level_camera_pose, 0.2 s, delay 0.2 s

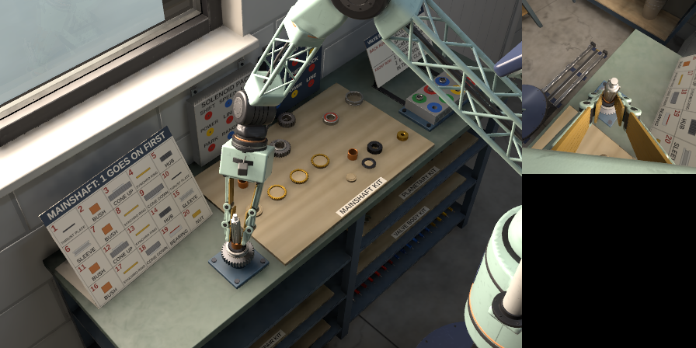R -88 1409 1087, -14 87 -47, -96 0 29, 29. Camera 1531, -1 74 68, 100 2 0
R478852522486587453404500529029

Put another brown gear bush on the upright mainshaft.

R478852522485587453404500529043
